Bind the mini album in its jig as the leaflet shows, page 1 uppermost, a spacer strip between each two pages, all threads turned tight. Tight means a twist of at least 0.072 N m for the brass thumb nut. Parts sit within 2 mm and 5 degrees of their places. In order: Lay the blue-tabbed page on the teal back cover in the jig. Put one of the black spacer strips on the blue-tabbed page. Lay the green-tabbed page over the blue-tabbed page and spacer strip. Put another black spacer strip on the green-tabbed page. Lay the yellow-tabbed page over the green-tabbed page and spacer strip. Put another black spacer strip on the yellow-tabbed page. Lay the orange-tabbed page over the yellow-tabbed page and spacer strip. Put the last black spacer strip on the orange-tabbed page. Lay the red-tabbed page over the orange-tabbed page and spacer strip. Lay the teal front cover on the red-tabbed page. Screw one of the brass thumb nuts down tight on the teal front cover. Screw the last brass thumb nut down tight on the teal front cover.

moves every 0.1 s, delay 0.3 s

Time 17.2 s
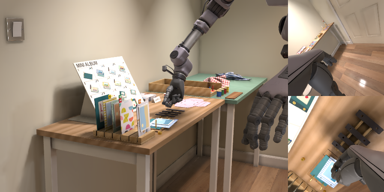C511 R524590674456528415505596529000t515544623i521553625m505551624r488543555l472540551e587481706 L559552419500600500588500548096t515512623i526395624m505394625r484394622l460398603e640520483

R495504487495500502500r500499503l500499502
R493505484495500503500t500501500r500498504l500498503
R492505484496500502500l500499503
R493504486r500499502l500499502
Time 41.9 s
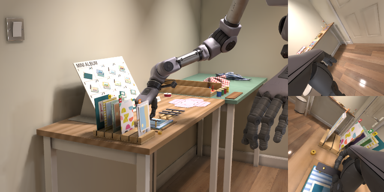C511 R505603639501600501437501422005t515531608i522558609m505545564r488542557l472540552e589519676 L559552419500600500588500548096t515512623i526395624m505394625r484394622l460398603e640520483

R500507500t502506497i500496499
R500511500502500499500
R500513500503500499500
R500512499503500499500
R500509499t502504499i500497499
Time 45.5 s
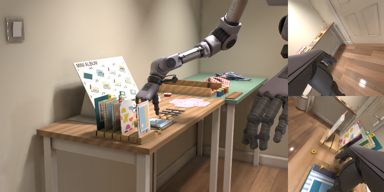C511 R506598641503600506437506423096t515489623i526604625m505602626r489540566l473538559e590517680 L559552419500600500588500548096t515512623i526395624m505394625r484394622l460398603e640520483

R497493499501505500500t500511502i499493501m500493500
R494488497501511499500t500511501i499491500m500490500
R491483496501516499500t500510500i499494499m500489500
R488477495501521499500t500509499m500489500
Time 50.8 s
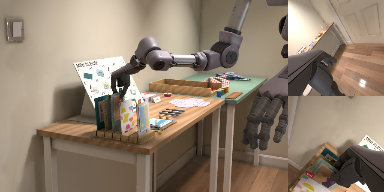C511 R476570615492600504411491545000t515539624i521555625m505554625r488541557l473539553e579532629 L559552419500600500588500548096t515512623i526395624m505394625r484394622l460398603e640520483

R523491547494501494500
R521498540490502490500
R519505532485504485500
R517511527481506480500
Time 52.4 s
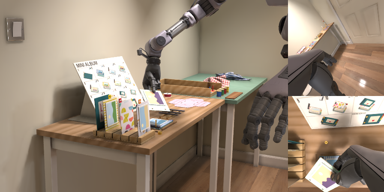C511 R511577661520552417469584545000t515539624i521555625m505554625r488543556l472540551e574480703 L559552419500600500588500548096t515512623i526395624m505394625r484394622l460398603e640520483

R523518515491528497500
R521517512495525497500
R516514508498518498500
R510509504499511499500
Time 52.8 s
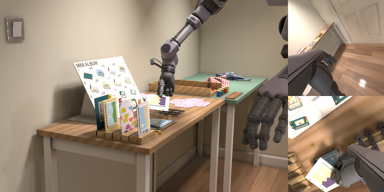C511 R520584669482532407493594534000t515539624i521555625m505554625r488543556l472540551e580478706 L559552419500600500588500548096t515512623i526395624m505394625r484394622l460398603e640520483

R504504501
R501501500500502500500
hold
hold
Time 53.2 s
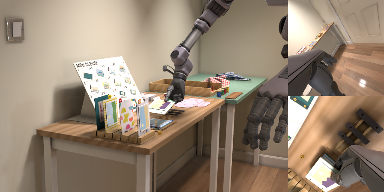C511 R526590673457528414504595529000t515539624i521555625m505554625r488543556l472540551e587481706 L559552419500600500588500548096t515512623i526395624m505394625r484394622l460398603e640520483

R498500497500500499500
R497501493501500498500
R495502487502501497500
R493502484502501496500
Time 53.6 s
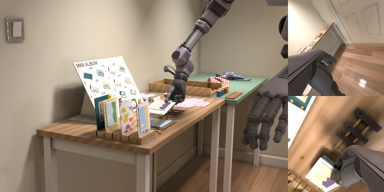C511 R526590673456528415505595529000t515539624i521555625m505554625r488543556l472540551e587481706 L559552419500600500588500548096t515512623i526395624m505394625r484394622l460398603e640520483

R491503483501501497500
R491503485501501499500
R494503489
R497502493
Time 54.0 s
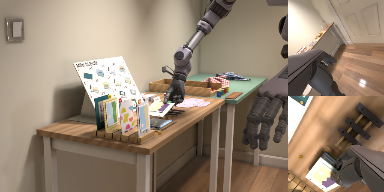C511 R524591668457532416509595531000t515539624i521555625m505554625r488543556l472540551e589483706 L559552419500600500588500548096t515512623i526395624m505394625r484394622l460398603e640520483

R499501497
hold
hold
hold
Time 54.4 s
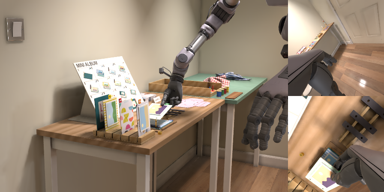C511 R521592663456533416511594532000t515539624i521555625m505554625r488543556l472540551e592488704 L559552419500600500588500548096t515512623i526395624m505394625r484394622l460398603e640520483

R500501501
R499503501
R499505500
R500506499500500499500
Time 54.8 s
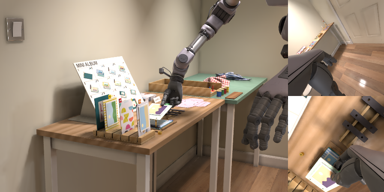C511 R521592663456533416511594532000t515539624i521555625m505554625r488543556l472540551e593489704 L559552419500600500588500548096t515512623i526395624m505394625r484394622l460398603e640520483

R500505500
R499504501
hold
hold
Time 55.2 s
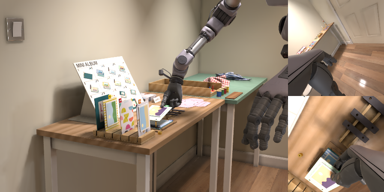C511 R521594663457534416511594532000t515539624i521555625m505554625r488543556l472540551e593491702 L559552419500600500588500548096t515512623i526395624m505394625r484394622l460398603e640520483

hold
R500502500
R501505499501500500500
R500508499502500499500
R500510499502501499500
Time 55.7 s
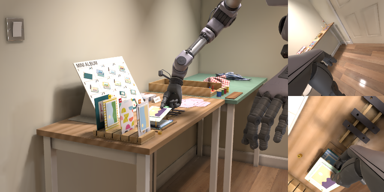C511 R521595663457534416511594532000t515539624i521555625m505554625r488543556l472540551e594492702 L559552419500600500588500548096t515512623i526395624m505394625r484394622l460398603e640520483

R500509500502501499500
R500506500t502508497i500495498m500497498
R500503500t501503499i500498499m500499499
Rt500499500i500501500m500501500
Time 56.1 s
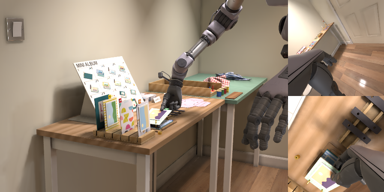C511 R521598663457536417512593534000t515539624i521555625m505554625r488543556l472540551e595496700 L559552419500600500588500548096t515512623i526395624m505394625r484394622l460398603e640520483

hold
Rt500499500i500501500m500501500
Ri500501500m500501500
Rt500497500i500503500m500503500
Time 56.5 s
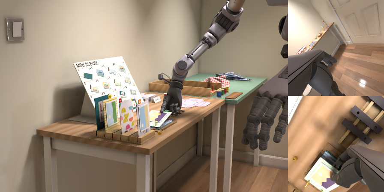C511 R521600663456537418513593535002t515538624i521555625m505555625r488543556l472540551e596498698 L559552419500600500588500548096t515512623i526395624m505394625r484394622l460398603e640520483

hold
Rt500498500
hold
hold
R500501501502500496500
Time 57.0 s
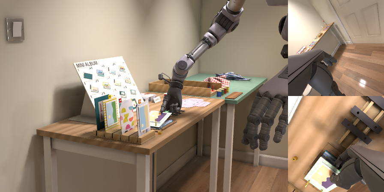C511 R521600663456537418513593535009t515535624i521559625m505558625r488543556l472540551e596498698 L559552419500600500588500548096t515512623i526395624m505394625r484394622l460398603e640520483

R500503501504500492500
R499503500509500491500
R500501500514500491500
R501500501516500492500
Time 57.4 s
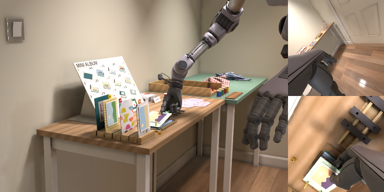C511 R521600663458540419517592537009t515535624i522559625m505559625r488543556l472540551e596498698 L559552419500600500588500548096t515512623i526395624m505394625r484394622l460398603e640520483

R501501503517500492500
R502501505517500492500
R502501505516500492500
R503501507513500494500
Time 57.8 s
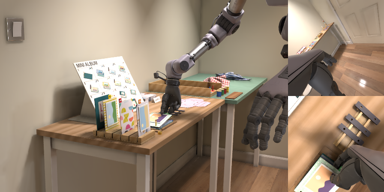C511 R522602664465561429528580554009t515535624i522559625m505559625r488543556l472540551e597501696 L559552419500600500588500548096t515512623i526395624m505394625r484394622l460398603e640520483

R504501508508500496500
R505500508505500498500
R504500507503500499500
R503500506502500499500
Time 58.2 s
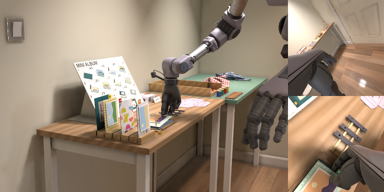C511 R523603668472577443535563569010t515534624i522559625m505559625r488543556l472540551e597506692 L559552419500600500588500548096t515512623i526395624m505394625r484394622l460398603e640520483

R503499506503500498500
R502494505506500496500i500501500
R502489503511500494500t500499500i500502500m500502500r500498504l500499504
R500483502517500492500t500495500i500505500m500506500r500497506l501497505
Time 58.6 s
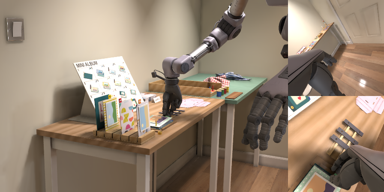C511 R525603671474581447537559572010t515534624i522559625m505559625r488543556l472540551e598506693 L559552419500600500588500548096t515512623i526395624m505394625r484394622l460398603e640520483

R500480500522500489500t500491500i501508500m500509500r500497507l501498506
R500481500522500489500t500491500i501508500m500508500r500499506l500499505
R500485500518500491500r500500504l500500504
R501491501511500495500
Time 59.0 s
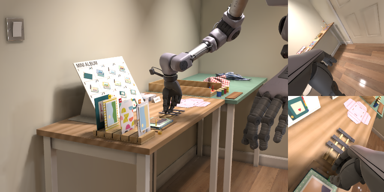C511 R526598673482592464542540582015t515532624i522562625m505562625r489540560l473538555e596508691 L559552419500600500588500548096t515512623i526395624m505394625r484394622l460398603e640520483

R500497500504500498500r500500501
Rr500500501
hold
hold
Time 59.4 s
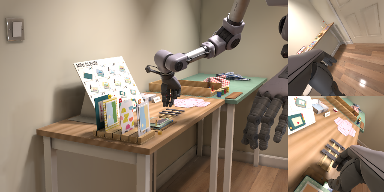C511 R526592674492598485544517588029t515525624i522569625m505569625r489540565l473538559e594517681 L559552419500600500588500548096t515512623i526395624m505394625r484394622l460398603e640520483

Rt500496501i500505501m500497498
Rt500485502i502517502m500484486
Rt500473501i503526501m500476469
Rt500469498i503529498m500478460
Rt500476497i502520497m500491468
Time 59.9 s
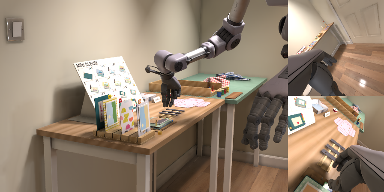C511 R526593674492598484545517588032t515523625i523572626m505567624r489540566l473538559e594517680 L559552419500600500588500548096t515512623i526395624m505394625r484394622l460398603e640520483

Rm500500481
Rm500500490
hold
R500500500500499500500t500501500i499494501m500499497
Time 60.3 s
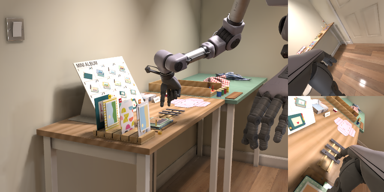C511 R526593674492598484545517588068t515490624i526603625m505543581r489540566l473538559e594517680 L559552419500600500588500548096t515512623i526395624m505394625r484394622l460398603e640520483

R500500501498495499500t500505501i499491501m500500499
R499500503495489497500t500508502i499488501
R498499506491479495500t500510501i499489499
R496499508487469494500t500511501i499489494
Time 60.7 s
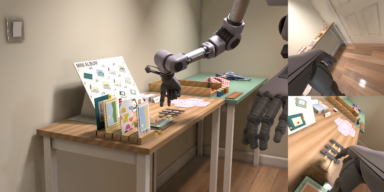C511 R526593674493598484543518588069t515488623i526601625m505543574r489540566l473538559e594517680 L559552419500600500588500548096t515512623i526395624m505394625r484394622l460398603e640520483

R496499510485463493500t500511496i499489489
R496499510484461494500t500511492i499490486
R496499509483460495500t500511488i499491490
R497499509484460496500t500510487i499491495
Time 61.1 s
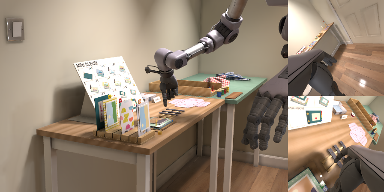C511 R526592676509595470512529595049t515500625i524585622m505543574r489540566l473538559e593510688 L559552419500600500588500548096t515512623i526395624m505394625r484394622l460398603e640520483

R497499509484460499500t500510491i499490498
R497499508483461501500t500510495i499494499
R498500508483461503500t500510498i499495499
R499500508484464505500t501505499i500498500
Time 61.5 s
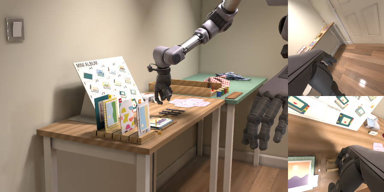C511 R526592680537585462462551577029t515515611i523573610m505543574r489540566l473538559e588498697 L559552419500600500588500548096t515512623i526395624m505394625r484394622l460398603e640520483

R501501508486466508500
R501502507487468510500t500501500
R502503506488470512500
R501503506490471513500t500498500i500499500
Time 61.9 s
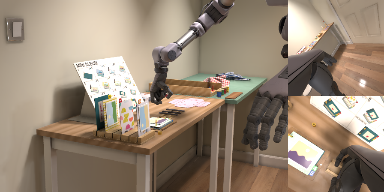C511 R526592683553578467428562532016t516524608i523567609m505543574r489540566l473538559e584489702 L559552419500600500588500548096t515512623i526395624m505394625r484394622l460398603e640520483

R502503507492473514500t500501500i500496499m500500499r500500499l500500499
R503503506493474515500t500501500i500499500m500500501r500501500l500500501
R504504506495475516500i500499500m500500501r500500499l500500501
R503504506497476517500t500501500i500502500r500500501l500500501
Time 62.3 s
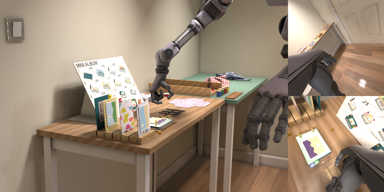C511 R526593686550583477414549487016t516524608i523567609m505543574r489540566l473538559e582485704 L559552419500600500588500548096t515512623i526395624m505394625r484394622l460398603e640520483

R504504505498477517500
R504504505499478517500i500501500m500500499
R505505505501479517500
R505506505502480518500
